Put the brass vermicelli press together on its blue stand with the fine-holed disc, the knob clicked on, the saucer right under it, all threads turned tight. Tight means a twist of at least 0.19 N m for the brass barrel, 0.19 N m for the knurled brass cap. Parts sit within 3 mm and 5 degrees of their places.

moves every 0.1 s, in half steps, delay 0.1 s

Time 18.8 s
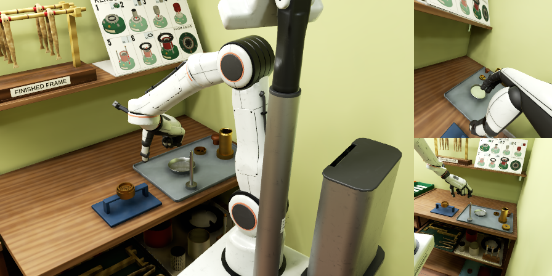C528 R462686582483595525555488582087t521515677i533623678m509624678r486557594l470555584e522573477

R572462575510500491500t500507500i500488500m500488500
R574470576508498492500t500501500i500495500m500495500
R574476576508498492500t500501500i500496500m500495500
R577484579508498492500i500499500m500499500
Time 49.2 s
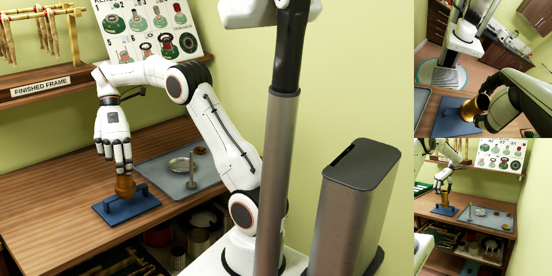C528 R433688553501600498524498403059t519526676i534606678m508606677r486558585l469557576e488599513

Rt502501500i500499500m500500501r500500506l500500504
R502496501r500500503l501500502
R502482501r500500503l501500502
R504464500500498500500l501500502
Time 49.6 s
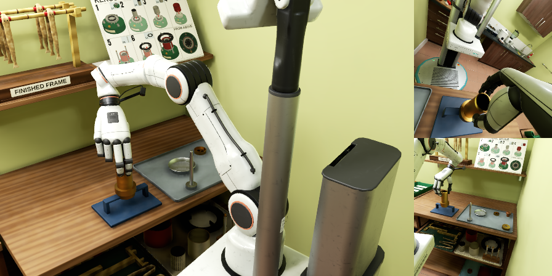C528 R433687554501600498525498403058t521527676i534605678m508606678r486557592l469557582e488599513

R517452501500486500500l500499502
R533450505501472503500t500502500i500497500m500497500r500500501l501499502
R550456511507454505500t500507500i500492500m500492500
R567466516513438506500t500511500i500488500m500487500
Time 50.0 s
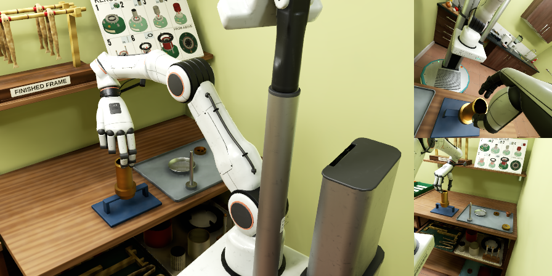C528 R438678555499600499538499408055t521528676i534604678m508604678r486557594l470556584e492594510

R573472518517432505500t500511500i500488500m500488500
R572476520522434505500t500509501i500494500m500494500
R568482523523436501500t500499500m500498499
R567486527523436497500t500506498i499495499m500495498r500500498l500500498
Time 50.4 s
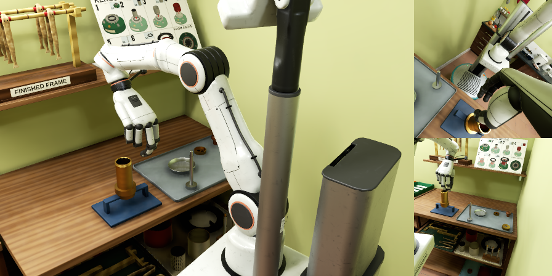C528 R452672560490599511577514438030t521540677i534591678m508592678r486557594l470556585e503582496

R564494534519434491500t500501500i500499500m500499500r500500499l500499500
R560500539513436484500t501509498i499496499m500497499r500500498l500500499
R555508543505436478500t501514497i499494498m500495498r500500496l501501497
R553514545497438472500t500499500i500501500m501500500r500500501l500500501
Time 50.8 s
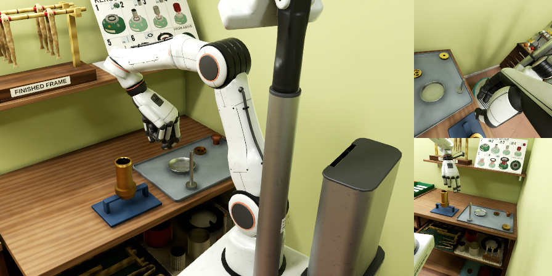C528 R466671567489598516598514484021t522545675i533588677m508588677r486557592l470555584e511577488

R555520545493438471500t499494502m501503502l500500502
R555522545490438472500m500504502
R558524542491436475500
R558524538493436480500
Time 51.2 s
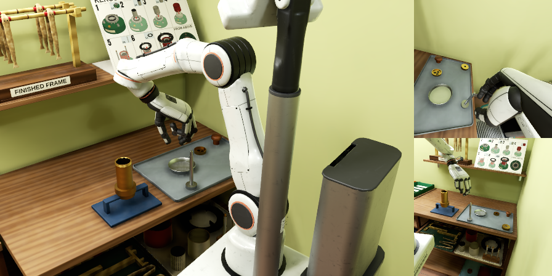C528 R478676577503600507595495531025t521543676i533590678m509590678r486557594l470556585e513577487

R551520528497448488500
R540516519501462494500
R522510510501478498500
R508504501
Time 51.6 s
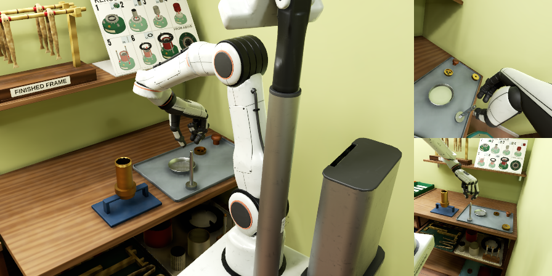C528 R488680582508600505578491562026t521543677i533590678m509590678r486557594l470556585e519575483

hold
hold
hold
hold
